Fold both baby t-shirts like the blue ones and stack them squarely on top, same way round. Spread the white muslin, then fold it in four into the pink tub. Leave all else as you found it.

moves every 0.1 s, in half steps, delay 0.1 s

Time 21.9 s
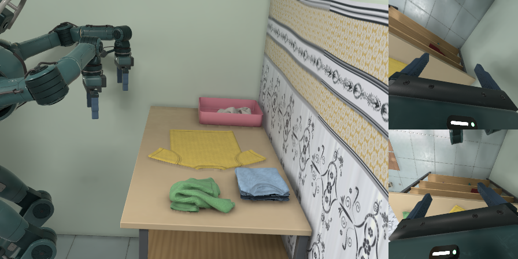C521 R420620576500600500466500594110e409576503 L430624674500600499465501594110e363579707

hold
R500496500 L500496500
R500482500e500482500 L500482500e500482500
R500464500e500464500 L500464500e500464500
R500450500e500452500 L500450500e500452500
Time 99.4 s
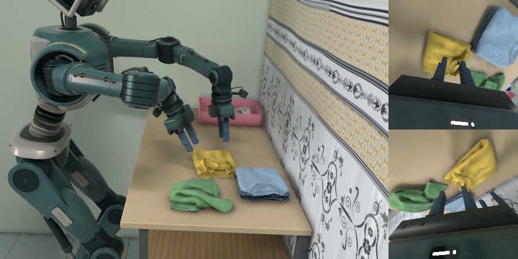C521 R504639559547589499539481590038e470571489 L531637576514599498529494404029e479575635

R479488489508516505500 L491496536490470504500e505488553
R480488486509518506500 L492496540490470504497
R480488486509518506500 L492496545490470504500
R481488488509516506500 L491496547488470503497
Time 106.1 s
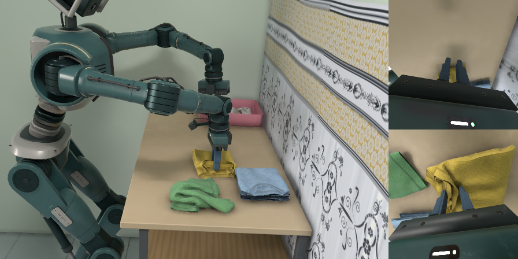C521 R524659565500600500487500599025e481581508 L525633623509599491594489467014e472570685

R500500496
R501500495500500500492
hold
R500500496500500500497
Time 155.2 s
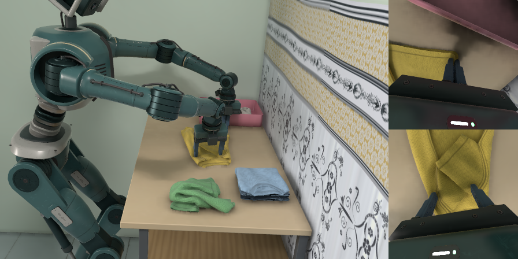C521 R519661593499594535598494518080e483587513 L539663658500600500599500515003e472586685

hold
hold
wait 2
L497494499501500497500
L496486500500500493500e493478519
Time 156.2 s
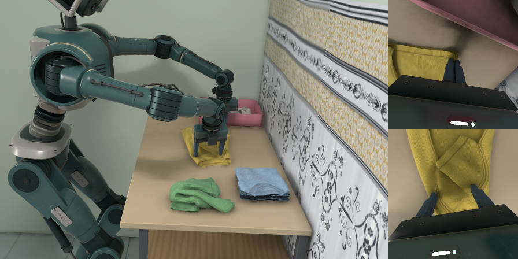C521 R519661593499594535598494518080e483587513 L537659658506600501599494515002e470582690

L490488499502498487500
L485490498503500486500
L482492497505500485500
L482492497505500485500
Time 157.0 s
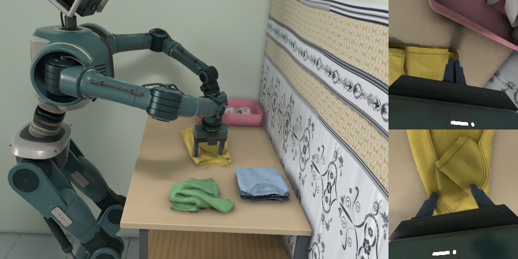C521 R519661593499594535598494518080e483587513 L531655657525597505596475514002e463577700

R495480491 L482502497503500486500
R494468490 L481504495503500486500
R491456489 L480506498503500486500
R489452486 L480508498503500486500
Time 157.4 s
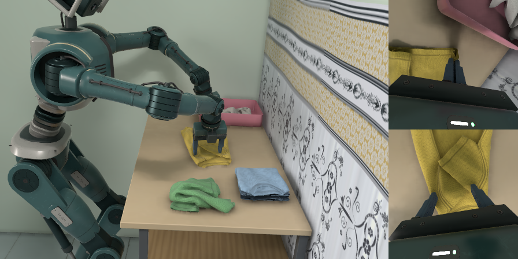C521 R518657592500594535598494518080e482585511 L527656656534594507593465513002e460576703

R487448482 L482510497505500485500
R488448484 L482512497503500486500
R491468489 L489508497502500492500
hold
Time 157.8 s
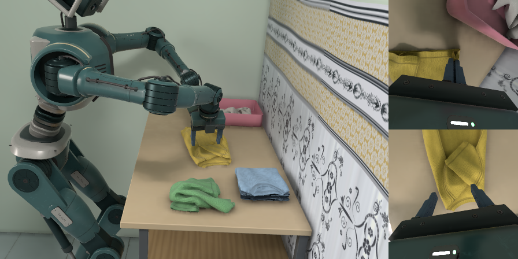C521 R516647588500594535598494518080e480580506 L523657656544589510589455512002e458577705

R498500501498500501500
L500500500
R500500500
hold
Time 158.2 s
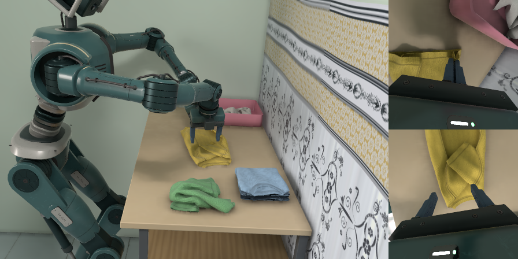C521 R515645588500594534598494518080e480579505 L522658656545589510588454512002e458578705

hold
hold
R500502500
L500500500499500498500
hold
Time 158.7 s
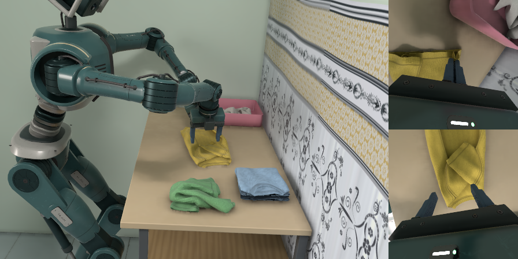C521 R515645588500594534598494518080e480579505 L522658656545589510588454512002e458578706

hold
hold
R500502507496502500493
R499504514493504500486
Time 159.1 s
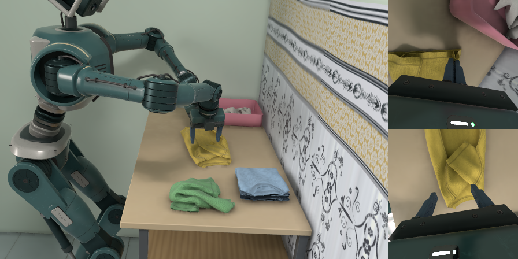C521 R515645588500594534598494518080e480579505 L522658656545589510588454512002e457578706

R498506524491506501500
R498506527489506502492
R499508529489506502500
R498508532489506502494
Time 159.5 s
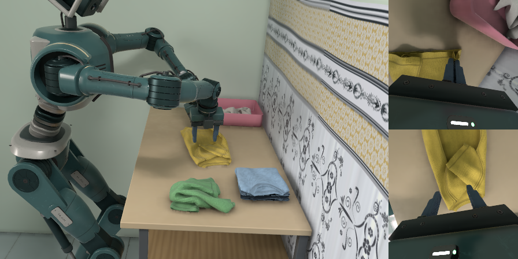C521 R515646592500596528599496514059e483578512 L522658656545589510588454512002e457578706

R498510532488506500500
R498510534488504500493
R498510534491504501500
R497508533491506501493
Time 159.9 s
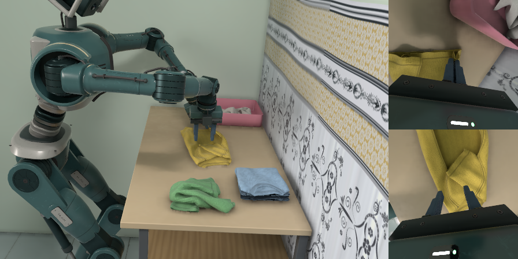C521 R515648599500598520599497511046e485577521 L522658656545589510588454512002e457578706

R497508530491506501500
R499506529489506502493
R498508524489506502500
R498506520490506499500
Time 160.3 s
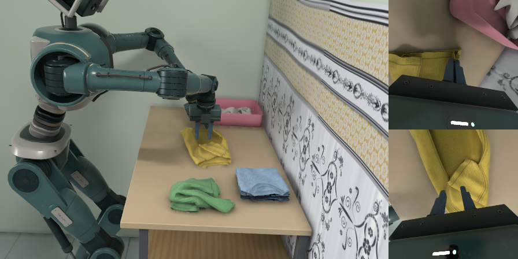C521 R514650605500599513600499507032e486577531 L522658656545589510588454512002e457578706

hold
R499500503497500499500
R500500500
hold
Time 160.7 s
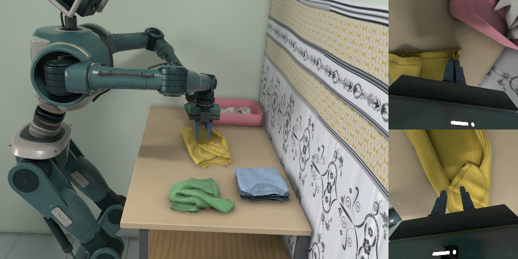C521 R514651608500600509600499505032e487577536 L522658656545589510588454512002e457578706

hold
hold
R500508500
R500516500
R500524500
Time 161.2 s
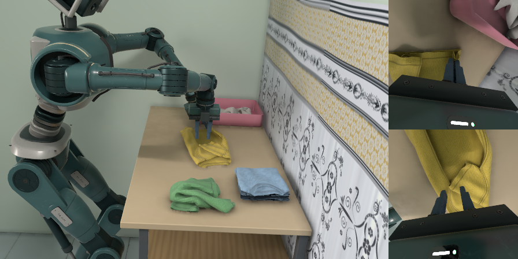C521 R514651608500600509600499505032e487578536 L522658656545589510588454512002e457578706

R500526500
R502528499
R502528499
R500526500
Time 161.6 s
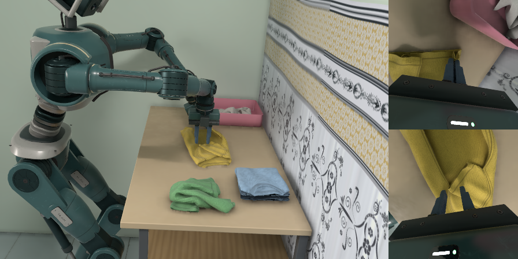C521 R514656608500600508600499505032e487580537 L522658656545589510588454512002e457578706

R500520500e499506503
Re500500504
R500504500
hold
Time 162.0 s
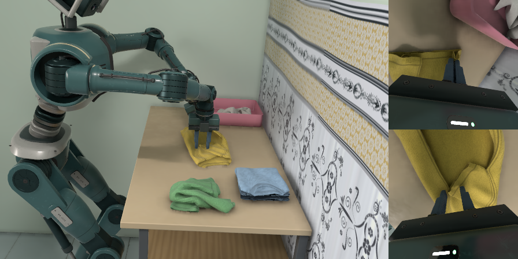C521 R514661608500600508600499505032e487582538 L522658656545589510588454512002e457578706

hold
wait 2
R498498501
hold
hold
